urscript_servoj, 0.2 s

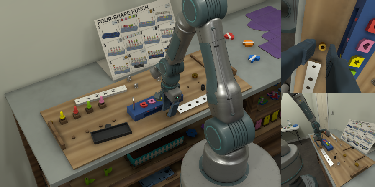R joints 13 22 136 1 15 85, 419 -88 42, 12 -2 -99, 98 -17 13, 27. Torso joints 191. Base. Camera -482 761 1174, 60 -47 -65, -64 -77 -4
servoj([0.2271, 0.3753, 2.3733, 0.0239, 0.2642, 1.4893])
rq_move(178)
set_torso([0.191])
set_base([0.000, 0.000, 0.0000])

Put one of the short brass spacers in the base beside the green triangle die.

servoj([0.2299, 0.4205, 2.3753, 0.0288, 0.2180, 1.4814])
